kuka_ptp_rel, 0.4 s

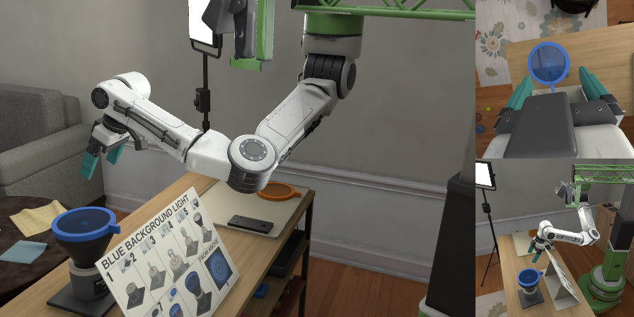R joints -103 67 67 94 -65 -86 -3, 682 457 1181, 43 18 -89, 38 -92 0, 94. Torso joints 598. Base. Camera -285 984 1608, 64 -68 -36, -72 -69 1

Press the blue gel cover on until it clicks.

END
